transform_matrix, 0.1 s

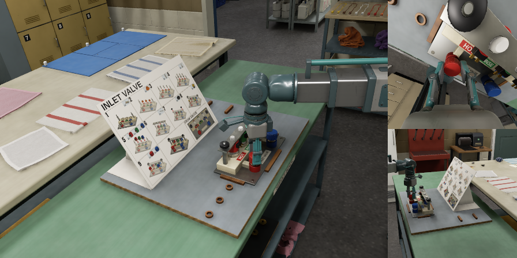R 600 186 76, 0 0 -100, 59 -81 0, 35. Camera 288 939 709, 48 -69 -54, -85 -52 -9
matrix: 0.807 0.591 0.001 0.600 0.591 -0.807 0.002 0.186 0.002 -0.002 -1.000 0.076; gripper: 0.035

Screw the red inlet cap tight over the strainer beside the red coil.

matrix: 0.998 -0.066 0.002 0.600 -0.066 -0.998 0.001 0.186 0.002 -0.002 -1.000 0.075; gripper: 0.024
